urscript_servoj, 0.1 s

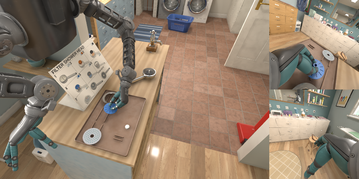R joints -22 116 -4 143 -116 97 12, 313 -455 267, 32 -24 -92, -50 -86 5, 96, tips 15 -12 123, 21 106 124, 4 106 125, -13 107 122. L joints 45 41 -91 99 105 -22 7, 344 -33 64, -55 -59 -59, -78 61 12, 5, tips 15 -32 124, 16 -60 126, 6 -44 67, -10 -41 60. Torso joints 588. Base. Camera 696 -547 784, -27 67 -69, 93 38 0
servoj([-0.3768, 2.0266, -0.0670, 2.5019, -2.0163, 1.6843, 0.2154]) # right
rq_move(0) # right
set_thumb([0.015, -0.012, 0.123]) # right
set_index([0.021, 0.106, 0.124]) # right
set_middle([0.004, 0.106, 0.125]) # right
set_ring([-0.013, 0.107, 0.122]) # right
servoj([0.7852, 0.7081, -1.5831, 1.7240, 1.8325, -0.3778, 0.1137]) # left
rq_move(243) # left
set_thumb([0.015, -0.032, 0.124]) # left
set_index([0.016, -0.060, 0.126]) # left
set_middle([0.006, -0.044, 0.067]) # left
set_ring([-0.010, -0.041, 0.060]) # left
set_torso([0.588])
set_base([0.000, 0.000, 0.0000])

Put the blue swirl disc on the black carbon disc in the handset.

servoj([-0.3789, 2.0266, -0.0661, 2.5013, -2.0170, 1.6848, 0.2163]) # right
servoj([0.7652, 0.8298, -1.5196, 1.7674, 1.9446, -0.4265, -0.0208]) # left
rq_move(255) # left
set_thumb([0.016, -0.038, 0.122]) # left
set_index([0.017, -0.055, 0.124]) # left
set_base([0.000, 0.000, 0.0001])
